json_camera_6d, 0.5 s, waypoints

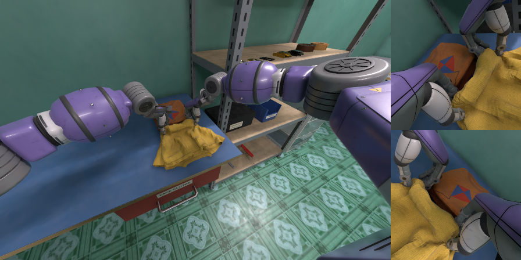R -10 -39 612, 2 78 62, -75 -40 52, 13, tips 15 33 124, 21 61 125, 4 62 125, -12 61 122. L -134 -2 569, 2 78 62, -6 62 -78, 13, tips 15 -33 124, 21 -61 126, 4 -61 125, -13 -61 122. Base. Head -14 41. Camera 1193, 0 -75 -66
{"right": {"position": [-0.010, -0.039, 0.612], "rotation": [-0.660, 0.477, -0.581, -0.751, -0.402, 0.524], "gripper": 0.013, "thumb": [0.015, 0.033, 0.124], "index": [0.021, 0.061, 0.125], "middle": [0.004, 0.062, 0.125], "ring": [-0.012, 0.061, 0.122]}, "left": {"position": [-0.134, -0.002, 0.569], "rotation": [0.998, 0.020, -0.061, -0.060, 0.622, -0.781], "gripper": 0.013, "thumb": [0.015, -0.033, 0.124], "index": [0.021, -0.061, 0.126], "middle": [0.004, -0.061, 0.125], "ring": [-0.013, -0.061, 0.122]}, "base": [0.000, 0.000, 0.000], "head": [-0.250, 0.720]}

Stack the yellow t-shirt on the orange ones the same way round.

{"right": {"position": [-0.010, -0.042, 0.607], "rotation": [-0.660, 0.479, -0.579, -0.751, -0.404, 0.522], "gripper": 0.022, "thumb": [0.015, 0.028, 0.125], "index": [0.021, 0.065, 0.126], "middle": [0.004, 0.066, 0.126], "ring": [-0.012, 0.067, 0.122]}, "left": {"position": [-0.133, -0.005, 0.564], "rotation": [0.998, 0.023, -0.058, -0.060, 0.625, -0.778], "gripper": 0.022, "thumb": [0.015, -0.028, 0.124], "index": [0.021, -0.066, 0.125], "middle": [0.004, -0.066, 0.125], "ring": [-0.013, -0.067, 0.122]}, "base": [0.000, 0.000, 0.000], "head": [-0.252, 0.720]}
